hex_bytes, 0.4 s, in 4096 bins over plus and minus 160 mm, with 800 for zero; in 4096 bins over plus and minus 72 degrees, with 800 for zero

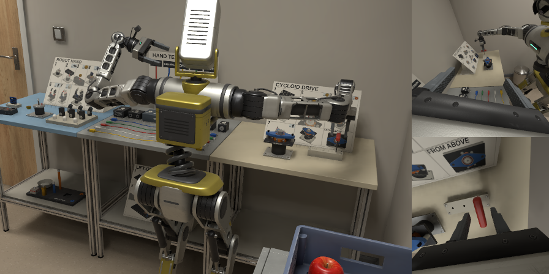R 603 585 1676, 0 100 0, 94 0 -34, 46. L -187 299 1843, 95 28 -16, -27 43 -86, 110. Base. Camera 704, 1 35 94, 100 -3 0

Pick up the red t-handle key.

8087FFA177F97FF7FF958800800800800800800000800800800
